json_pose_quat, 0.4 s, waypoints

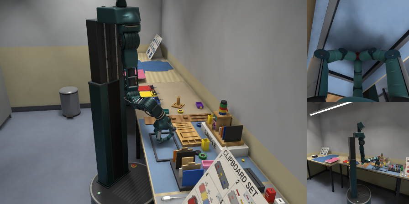R 376 -83 806, -1 0 -100, -70 -71 0, 8, tips 0 -13 137, 10 6 137, -10 6 137. Base. Camera 1035 -1082 1569, -54 74 -40, 81 59 1
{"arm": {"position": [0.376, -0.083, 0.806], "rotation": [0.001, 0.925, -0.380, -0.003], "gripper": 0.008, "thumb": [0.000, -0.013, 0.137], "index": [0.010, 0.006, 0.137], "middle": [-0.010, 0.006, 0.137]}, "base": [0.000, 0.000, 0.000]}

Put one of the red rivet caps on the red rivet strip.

{"arm": {"position": [0.369, -0.062, 0.822], "rotation": [0.000, 0.931, -0.366, -0.003], "gripper": 0.000, "thumb": [0.000, -0.006, 0.132], "index": [0.000, 0.000, 0.129], "middle": [0.000, 0.000, 0.129]}}
